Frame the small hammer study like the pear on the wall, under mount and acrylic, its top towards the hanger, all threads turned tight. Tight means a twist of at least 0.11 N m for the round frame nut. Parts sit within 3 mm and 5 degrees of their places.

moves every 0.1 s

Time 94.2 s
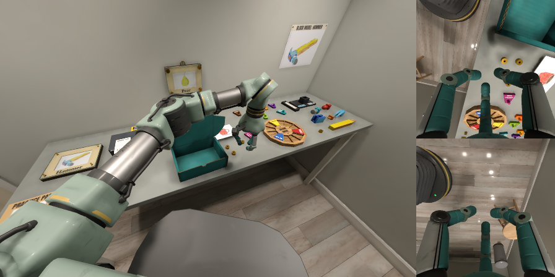C542 R658600284500600500599500486024t500474645i515508644m485509644e644549215 L542601354500600499408500539021t500524645i514492643m486492643e476552331

Rt500499502i507504503m494504503 L497504517t500502502i508496504m492496504
Rt500500501m495503502 L495505516t500502502i507496503m493496503
L493506515
L491507514
L489508513
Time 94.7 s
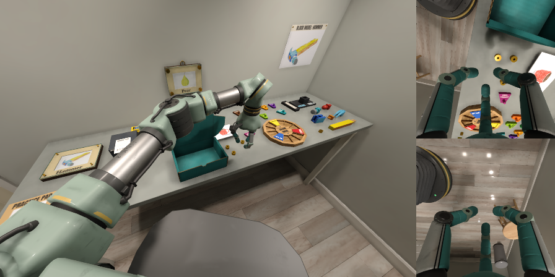C542 R658600284500600500599500486033t500475646i521512647m479512646e644549215 L541604360500600500408500540033t500525647i521488646m479488647e477552330

L489509512
L489510511
L489512509
L489513506
L489515503
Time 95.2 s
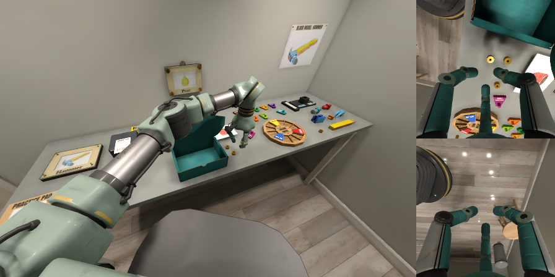C542 R658600284500600500599500486033t500475646i521512647m479513646e644549215 L537608365500600500408500539034t500525647i521488647m479488647e475555331

L490515501
L491515500
L491515499
L492513499
L494509499
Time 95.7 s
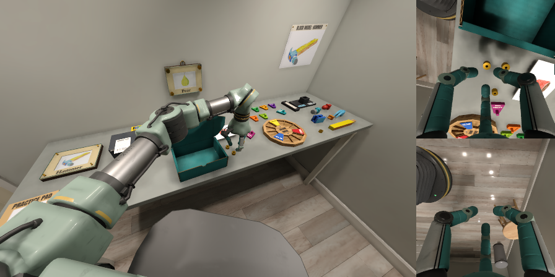C542 R658600284500600500599500486033t500475646i521512647m479513646e644549215 L534614365500600500408500539034t500525647i521488647m479488647e472559332

L496505499
hold
L498500499
hold
hold
L499505499
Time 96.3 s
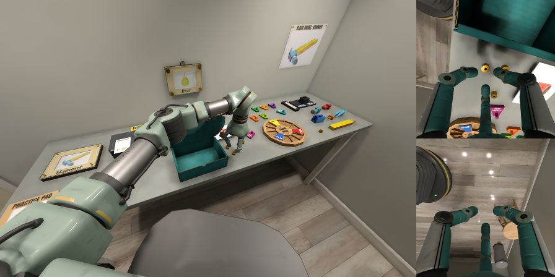C542 R658600284500600500599500486033t500475646i521512647m479513646e644549215 L534616365500600500408500539034t500525647i521488647m479488647e471560332

L499512499
L499519499
L499523499
L499522499
L499520499
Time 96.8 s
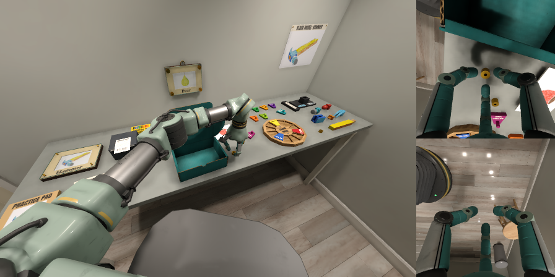C542 R658600284500600500599500486033t500475646i521512647m479513646e644549215 L534623365500600500408500539034t500525647i521488647m479488647e472564331

L499513499
hold
hold
hold
hold
Lt500495500i496502500m504502500
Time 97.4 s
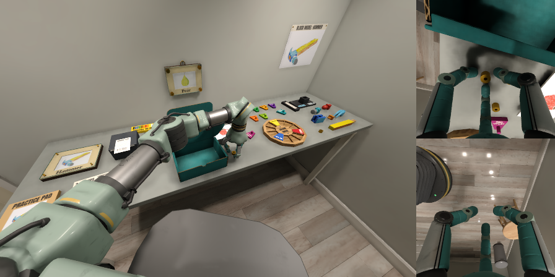C542 R658600284500600500599500486033t500475646i521512647m479513646e644549215 L534626365500600500408500539033t500525647i521488647m479488647e472566331

Lt500487500i490506500m511506500
Li489506500
Lt500496498i495503498m505503498
Lt500494497i492505496m508505496
Lt500493496i490506494m510506494
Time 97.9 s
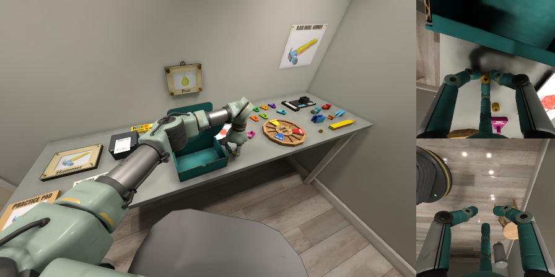C542 R658600284500600500599500486033t500475646i521512647m479513646e644549215 L534626365500600500408500539016t500516646i514492646m486492646e472566331

hold
hold
L499490499t500493496
L499482498t500492496
L500469496
L501460491i490506495
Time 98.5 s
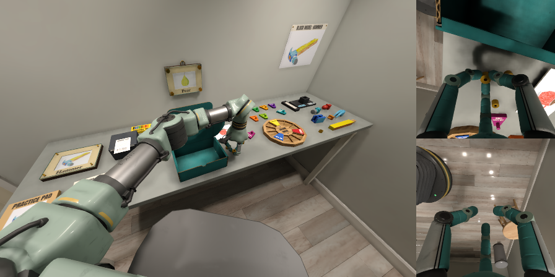C542 R658600284500600500599500486033t500475646i521512647m479513646e644549215 L534622365500600500408500539014t500515646i513492646m487492646e472564331

L504450483501499500500m510506495e498475502
L503443473500498500500
L490446461500495500500
L473454451500492500500
L454469446500489500500
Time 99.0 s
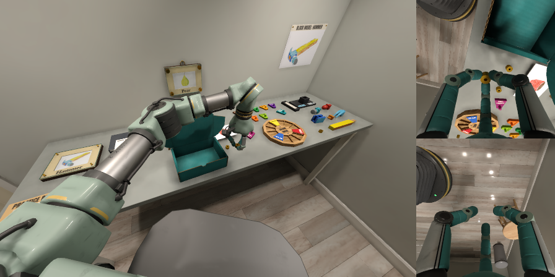C542 R658600284500600500599500486033t500475646i521512647m479513646e643549215 L533604356500600500407500536014t500515646i513492646m487492646e466555333

L440481446500487500500
L430491449499485500500
L424496454499485500500
L420498460499485500500
L417499466499486500500e423506489
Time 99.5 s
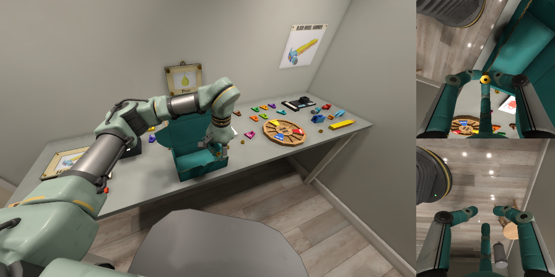C542 R658600284500600500599500486033t500475646i521512647m479513646e644549215 L512599339500600501402500521014t500515646i513492646m487492646e440557335

L415499471499487501500
L414500474499487501500
L417499476499488501500
L421500477499488500500
L430499480499490500500
